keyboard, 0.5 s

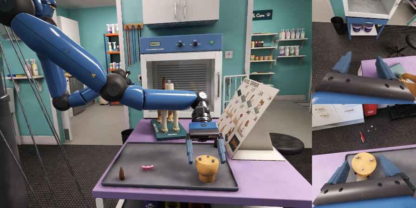R 147 323 623, -3 69 -72, -100 0 5, 90. L -134 235 1294, 29 64 71, 93 0 -37, 73. Base. Camera 393, -1 22 98, 100 4 0

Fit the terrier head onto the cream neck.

R> a1 f22 s11
